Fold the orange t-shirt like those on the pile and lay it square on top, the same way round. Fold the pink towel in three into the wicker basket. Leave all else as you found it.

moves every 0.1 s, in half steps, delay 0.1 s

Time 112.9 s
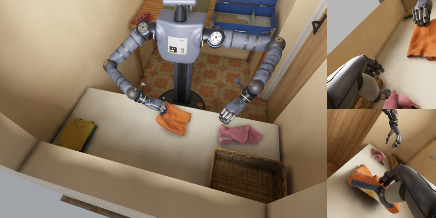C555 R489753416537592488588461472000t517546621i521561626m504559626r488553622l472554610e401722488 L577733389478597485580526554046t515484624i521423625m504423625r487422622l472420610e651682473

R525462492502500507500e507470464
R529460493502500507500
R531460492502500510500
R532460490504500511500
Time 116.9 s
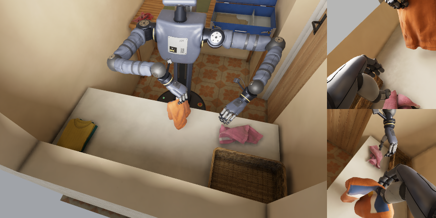C555 R515712408500600500593500464000t516546621i521561626m504559626r488553622l472554610e425685454 L577733389478597485580526554046t515484624i521423625m504423625r487422622l472420610e651682473

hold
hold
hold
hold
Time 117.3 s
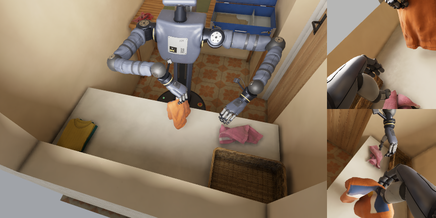C555 R515712408500600500593500464000t516546621i521561626m504559626r488553622l472554610e425685454 L577733389478597485580526554046t515484624i521423625m504423625r487422622l472420610e651682473

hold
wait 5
R493498499502504501500
R486498498500510500500
R482496500500516500500
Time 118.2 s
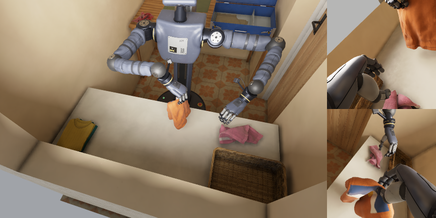C555 R514712408500600500593500463000t516546621i521561626m504559626r488553622l472554610e425685454 L577733389478597485580526554046t515484624i521423625m504423625r487422622l472420610e651682473

R480496499500518500500
R479496497500518500500
R477498499500518500500
R474496499500520500500
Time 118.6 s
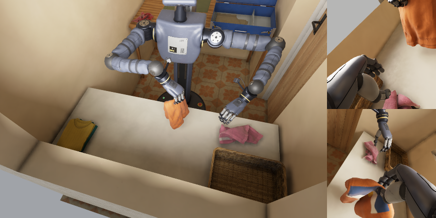C555 R510711408500600500588500452000t516546621i521561626m504559626r488553622l472554610e421684456 L577733389478597485580526554046t515484624i521423625m504423625r487422622l472420610e651682473

R473496498500522500500
R471496497500524500500
R470496498500524500500
R470496498500526500500
